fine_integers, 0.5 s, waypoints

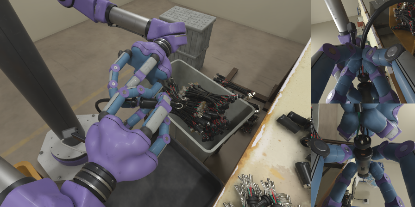R 643 -82 892, 3 99 -11, 65 6 76, 29, tips 0 -25 176, 24 2 176, 4 23 176, -24 -4 176. L 559 -94 883, -9 -99 -10, -57 13 -81, 3, tips 0 9 177, 12 -1 177, 2 -13 178, -12 0 176. Camera 754 -312 1195, -28 58 -76, 91 42 0
64261,-8194,89166,-7395,-19215,-17464,2886,0,-2511,17638,2357,240,17571,370,2336,17555,-2364,-387,17596,55946,-9422,88260,5316,-19724,17331,296,0,945,17659,1213,-101,17668,207,-1311,17759,-1151,-11,17603

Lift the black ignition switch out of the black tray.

63797,-8341,89167,-7392,-19213,-17467,1384,100,-1415,17042,1164,-1127,16890,-1216,730,16643,-650,1198,16672,56327,-9308,88359,5338,-19727,17304,0,600,-652,16660,-2088,810,14970,-1493,2790,14058,1948,-1710,15103
